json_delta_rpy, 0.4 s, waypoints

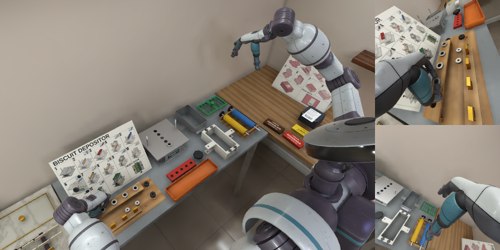R 622 -356 1397, 0 0 -100, 100 0 0, 119, tips 21 -14 152, 30 130 154, 6 130 155. L 659 489 884, 0 0 -100, -50 86 0, 9, tips 24 -38 133, 26 -81 135, 8 -54 92. Base. Camera 27 564 2052, 50 -47 -73, -66 -75 4

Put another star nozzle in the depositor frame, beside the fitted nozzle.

{"right": {"position": {"x": -0.1, "y": -0.3, "z": -0.2}, "rotation": {"roll": -0.1, "pitch": -0.9, "yaw": 0.0}}, "left": {"position": {"x": 1.7, "y": -5.7, "z": 33.6}, "grip": 0.04, "thumb": {"thumb_x": -0.2, "thumb_y": -2.1, "thumb_z": -1.0}, "index": {"index_x": 0.8, "index_y": 3.7, "index_z": -1.7}, "middle": {"middle_x": 0.0, "middle_y": -0.1, "middle_z": -3.5}}, "base": {"forward": 0.0, "left": -0.4, "turn_left": 0.0}}
